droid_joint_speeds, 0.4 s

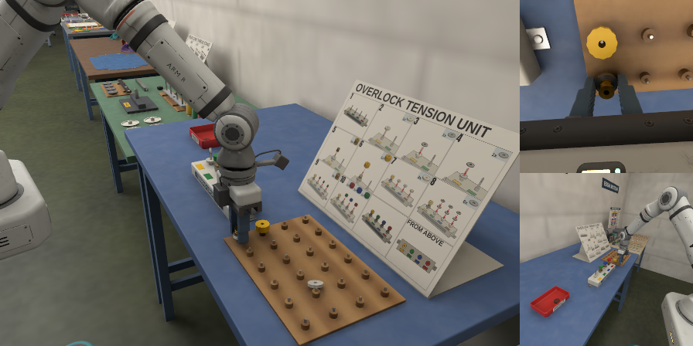R joints 46 41 96 0 43 -35, 456 -406 27, -1 1 -100, -19 -98 0, 27. Torso joints 530. Camera 79 -982 497, 54 72 -44, 80 -60 -1

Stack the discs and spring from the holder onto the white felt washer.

[-0.03, -0.15, 0.00, 0.00, 0.15, 0.03, 0.81, 0.000]
